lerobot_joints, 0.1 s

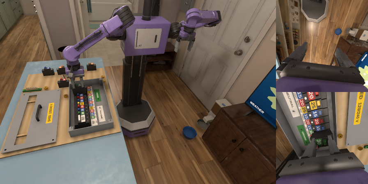R joints 126 -9 -61 117 82 -66 106, 336 -515 958, 1 0 -100, 2 -100 0, 39. L joints 148 65 67 137 -14 -116 108, 300 197 1135, 0 0 -100, 0 100 0, 94. Torso joints 764. Base. Camera 1115 -430 1562, -70 28 -66, 30 95 9
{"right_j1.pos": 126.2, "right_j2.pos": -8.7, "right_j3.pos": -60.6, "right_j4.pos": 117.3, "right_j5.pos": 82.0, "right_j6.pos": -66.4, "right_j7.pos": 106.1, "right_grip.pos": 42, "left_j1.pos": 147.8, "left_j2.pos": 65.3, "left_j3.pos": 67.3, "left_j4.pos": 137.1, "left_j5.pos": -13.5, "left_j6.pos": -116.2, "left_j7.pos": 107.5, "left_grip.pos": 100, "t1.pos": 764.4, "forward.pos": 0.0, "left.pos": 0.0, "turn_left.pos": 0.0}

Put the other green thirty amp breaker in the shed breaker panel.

{"right_j1.pos": 122.4, "right_j2.pos": -6.8, "right_j3.pos": -57.8, "right_j4.pos": 116.9, "right_j5.pos": 85.9, "right_j6.pos": -62.6, "right_j7.pos": 102.2, "right_grip.pos": 31, "left_j1.pos": 147.6, "left_j2.pos": 65.4, "left_j3.pos": 67.2, "left_j4.pos": 137.3, "left_j5.pos": -13.8, "left_j6.pos": -116.1, "left_j7.pos": 107.5, "left_grip.pos": 100, "t1.pos": 765.5, "forward.pos": 0.0, "left.pos": 0.0, "turn_left.pos": 0.0}
